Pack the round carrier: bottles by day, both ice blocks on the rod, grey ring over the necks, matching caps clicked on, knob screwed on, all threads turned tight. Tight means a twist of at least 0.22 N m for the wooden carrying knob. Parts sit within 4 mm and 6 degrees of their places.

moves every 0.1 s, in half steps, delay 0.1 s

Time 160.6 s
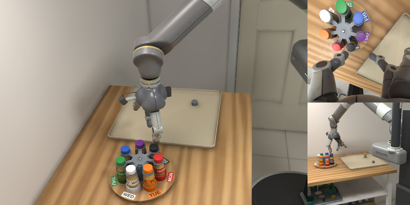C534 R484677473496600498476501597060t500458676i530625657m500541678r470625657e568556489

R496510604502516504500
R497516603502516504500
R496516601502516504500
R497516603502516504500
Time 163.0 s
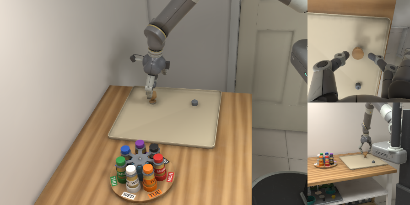C534 R481697563484598508524496597053t500461676i530625657m500537678r470625657e559562528

R500524500t500505500m500495500
R500520500t500505500m500495500
R500510500t500505500m500495500
R500502500t500505500m500495500
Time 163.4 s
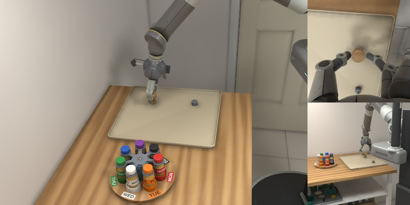C534 R481702563484598508524496597043t500466676i530625657m500532678r470624657e557565528

Rt500505500m500496500
Rt500499500m500496500
Rt500503499i500499501m500496499
Rt500508497i500494505m500488496r500497503
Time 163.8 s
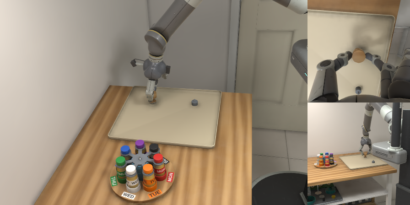C534 R481702563484598508524496597037t500468676i530625657m500528678r470624657e557566528

Rt500515496i500493506m500481494r500493506
Rt500516495i500493506m500480493r500491508
Ri500492506m500479493r500492506
Ri500492506r500492506
